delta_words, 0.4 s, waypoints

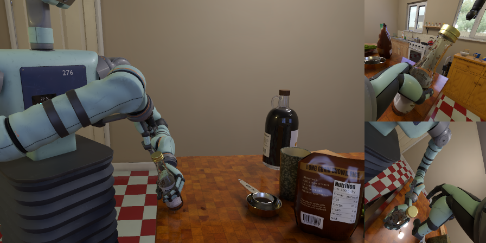R -75 214 639, 26 94 21, 2 -22 98, 38, tips 13 5 95, 13 74 96, 6 36 62. L -49 372 644, -37 52 -77, -87 11 49, 3, tips 13 -27 101, 17 -45 100, 4 -40 102. Camera 429, 0 25 97, 100 0 0

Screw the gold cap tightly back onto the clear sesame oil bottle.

R left 2 up 12 near 3 tipaway 0t500500500i500500500m500500500 L right 1 down 3 tipaway 0 close 3t505463480i500515494m501507497
